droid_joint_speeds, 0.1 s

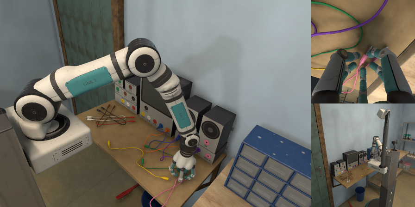R joints 37 59 95 0 26 79, 491 -319 28, 0 1 -100, -44 -90 0, 36, tips 0 -26 147, 29 -9 147, 15 21 147, -15 21 146, -25 -8 146. Torso joints 894. Base. Camera -96 -623 853, 63 55 -55, 69 -72 7

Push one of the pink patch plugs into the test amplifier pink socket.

[0.00, -0.08, 0.03, 0.00, 0.04, 0.00, 0.77, 0.000, 0.000, 0.000, 0.000, 0.000, 0.000, 0.000, 0.000, 0.000, 0.000, 0.000, 0.000, 0.000, 0.000, 0.000, 0.000, 0.000, 0.000, 0.00]
